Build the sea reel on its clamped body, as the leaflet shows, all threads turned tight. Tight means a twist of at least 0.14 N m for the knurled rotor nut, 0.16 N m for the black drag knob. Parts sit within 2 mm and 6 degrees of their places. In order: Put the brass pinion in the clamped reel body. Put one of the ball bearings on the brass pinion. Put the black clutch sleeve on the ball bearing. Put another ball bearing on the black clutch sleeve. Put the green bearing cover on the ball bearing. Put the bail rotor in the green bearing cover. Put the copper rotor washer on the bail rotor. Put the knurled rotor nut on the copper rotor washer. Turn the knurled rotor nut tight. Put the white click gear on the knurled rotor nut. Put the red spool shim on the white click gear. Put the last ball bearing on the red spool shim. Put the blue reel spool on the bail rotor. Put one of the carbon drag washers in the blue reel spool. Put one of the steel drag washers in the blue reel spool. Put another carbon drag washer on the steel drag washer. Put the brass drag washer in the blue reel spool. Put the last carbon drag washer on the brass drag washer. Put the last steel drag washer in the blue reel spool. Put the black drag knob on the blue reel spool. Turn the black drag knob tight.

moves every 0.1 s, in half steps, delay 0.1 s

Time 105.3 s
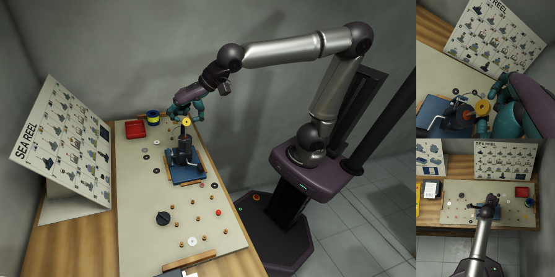C540 R495602391498600506401499489023t517521606i517573607m506543574r490540566l479539560e609537412

R504490489540496513500
R504496489545496516500
R504498491549496517500
R503500493550496515500
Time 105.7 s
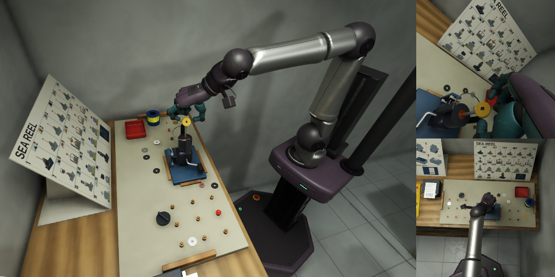C540 R495601390491596528401494487023t517521606i517573607m506543574r490540566l479539560e609537411

R503502493550496515500
R502502494549496517500
R504504495549496517500
R504502495547496516500
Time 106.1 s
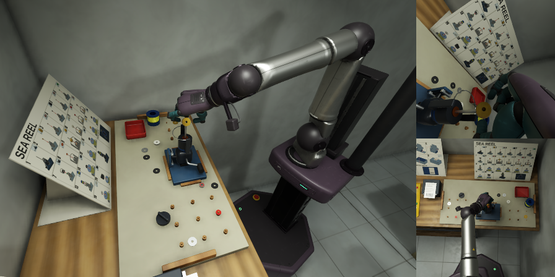C540 R496601390483584551402490483023t517521606i517573607m506543574r490540566l479539560e608537410

R502502494544496515500
R501502496538496513500
hold
R502500501515498506500
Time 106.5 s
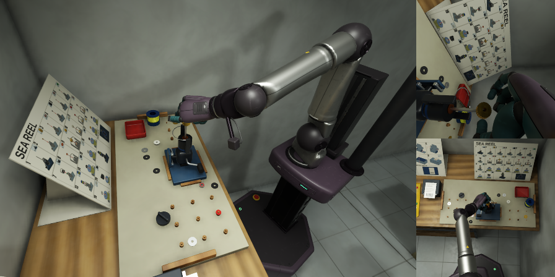C540 R495601390476570567403488478023t517521606i517573607m506543574r490540566l479539560e605537409

hold
hold
hold
hold
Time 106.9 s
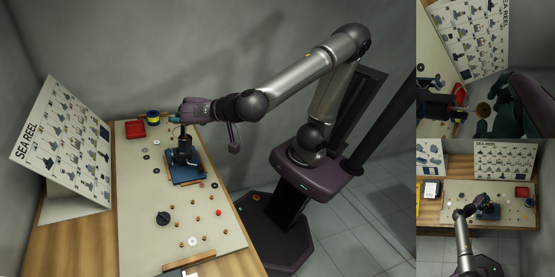C540 R495601390475568569403487478023t517521606i517573607m506543574r490540566l479539560e605537409

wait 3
R501500503
hold
hold
R499502508
R498504512
R496506516
R497506514
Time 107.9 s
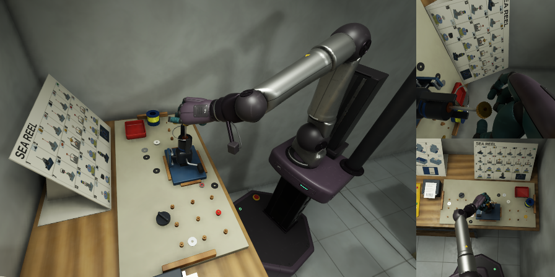C540 R495602391475568569403487478023t517521606i517573607m506543574r490540566l479539560e605537409

R498504510
R500502506
R500500504
hold
